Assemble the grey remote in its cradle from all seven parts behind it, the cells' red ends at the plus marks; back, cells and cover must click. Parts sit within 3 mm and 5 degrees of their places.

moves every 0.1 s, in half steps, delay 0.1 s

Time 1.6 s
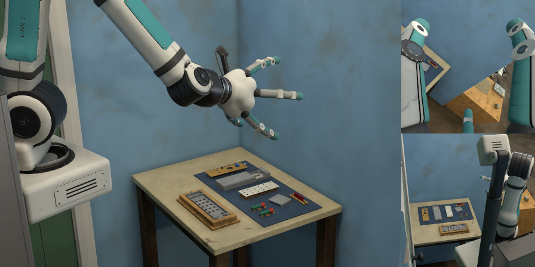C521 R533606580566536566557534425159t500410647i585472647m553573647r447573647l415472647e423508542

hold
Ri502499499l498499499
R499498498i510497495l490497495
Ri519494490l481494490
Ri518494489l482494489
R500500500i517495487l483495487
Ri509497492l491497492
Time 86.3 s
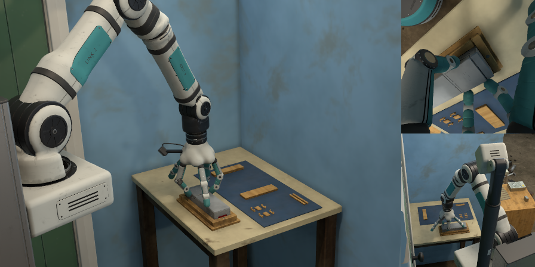C521 R492693643500600500587500549054t500466646i606466635m520529646r480529646l393465633e454547596

R499502498t500506498i505498496m497495499r503495499l496499497
R499504498t500514495i500499500m493489496r507489496l501500501
R499506498t500521491i495501504m490484493r510484493l505501504
R499508498t500521490m491485493
R499510498t500522490i494502505l506502505
R499514496t500521490i494502504m494485494l506502504
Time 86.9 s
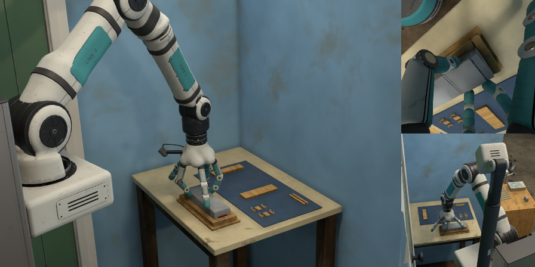C521 R492693643500600500587500549049t500467646i605466636m517527645r483527645l395466636e454548597

R501516496r507484493l506502504
R501518497l506502504
R499516498t500521491i496502503m492485494r508485494l506503504
R499514498i495502503
R499508498
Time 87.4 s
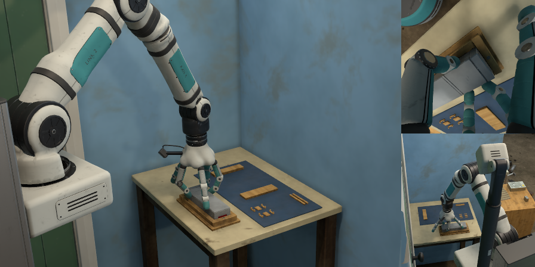C521 R492694643500600500588500548049t500467646i598468641m517527645r483527645l399466638e455548597

R499502498i499500501l506503504
R499502498i498501501l506503504
Ri499500500l506503504
Ri502499499l506503504
Ri500500499r508485493
R499498498500500500500
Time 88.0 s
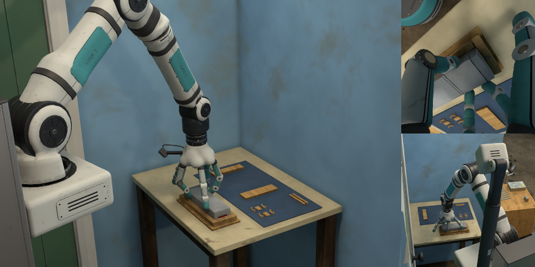C521 R492694643500600500588500548049t500467646i594469643m516527645r483527645l401466640e455548597

Ri500500499l506504504
Ri497501501l506504504
hold
R499498498500500500500
hold
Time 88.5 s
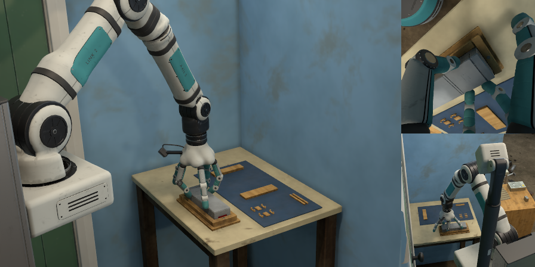C521 R492694643500600499588500548049t500467646i591470644m516527645r484527645l403467641e454548597

hold
hold
R499498498500500500500
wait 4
Rt500512496m496491497r504491497l502501501
Rt500501500m500499500r500499500l501500500
Rt500499500m500501500r500501500l500501500
Rl500501500
Rt500500499m500500499r500500499
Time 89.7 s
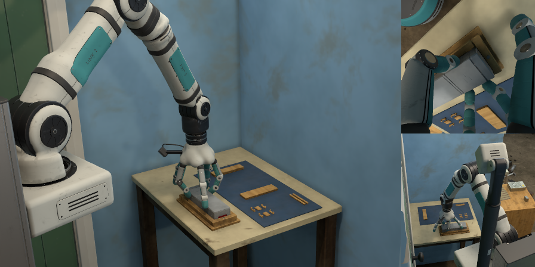C521 R492693643500600498588500547051t500466647i590471644m517528646r483528646l404467641e454548597

Rt500499500m501500500r499500500
Rt500496500m503503500r497503500
Rt500494500i511497494m506505501r494504501l492499495
Rt500496500i513496492m506504501l488498492
Rt500498500i513496492l487497490
R501488496504498499500i511496492m502500500l491497493
R501470496506496498500i508497494r499500500
